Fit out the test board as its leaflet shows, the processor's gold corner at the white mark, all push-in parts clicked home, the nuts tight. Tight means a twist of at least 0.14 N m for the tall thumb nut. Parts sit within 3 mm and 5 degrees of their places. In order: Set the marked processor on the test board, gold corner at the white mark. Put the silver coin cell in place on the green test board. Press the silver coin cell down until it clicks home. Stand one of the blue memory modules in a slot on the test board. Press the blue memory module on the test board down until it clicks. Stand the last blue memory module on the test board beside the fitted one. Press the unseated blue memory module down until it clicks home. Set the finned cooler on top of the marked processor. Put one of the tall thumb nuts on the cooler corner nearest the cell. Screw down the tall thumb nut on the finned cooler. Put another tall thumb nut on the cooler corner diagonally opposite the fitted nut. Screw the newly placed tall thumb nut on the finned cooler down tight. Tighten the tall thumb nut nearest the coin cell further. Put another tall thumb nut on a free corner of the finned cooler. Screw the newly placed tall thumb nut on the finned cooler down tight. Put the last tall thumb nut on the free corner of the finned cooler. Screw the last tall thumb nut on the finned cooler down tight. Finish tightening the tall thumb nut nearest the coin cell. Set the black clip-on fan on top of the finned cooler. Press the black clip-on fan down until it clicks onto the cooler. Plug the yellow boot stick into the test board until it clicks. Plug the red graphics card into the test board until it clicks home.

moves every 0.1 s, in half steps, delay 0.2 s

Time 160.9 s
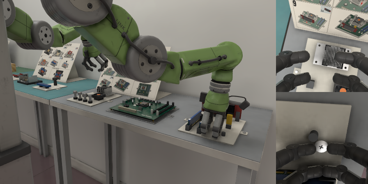C514 R560573412494600504449500414014t518485630i518515630m482506629r482494629e499509367 L446541534518590539591500457033t518524631i518475631m482476631r482524631e411498437

R490434507500498500500
R474420519500496500500
R442442543500490500500
R412474570501484502500
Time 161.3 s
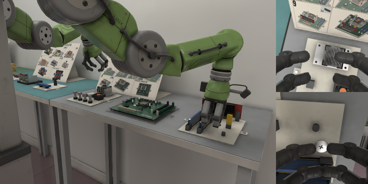C514 R559562413495600504450501413014t518485631i518514630m482506629r482494629e498505367 L446541533518590539591500457033t518524631i518475631m482476631r482524631e411498437

R399492582500484503500
R395498584498484501500
R397500583500484500500
R397500583501484502500
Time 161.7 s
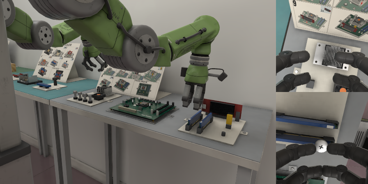C514 R541556427494600503459500409014t518485631i518514630m482506629r482494629e494504369 L446541533518590539591500458033t518524631i518475631m482476631r482524631e411498437

R397500583502482503500
R395500584502482503500
R397498583501484502500
R395498584501484502500
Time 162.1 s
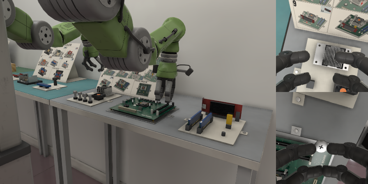C514 R519556445494600502471500404014t518485631i518514630m482506629r482494629e492505376 L446541534518590539591500458033t518524631i518475631m482476631r482524631e411498437

R397498583503484500500
R399500582503484500500
R404510576501484502500
R420522564501486502500
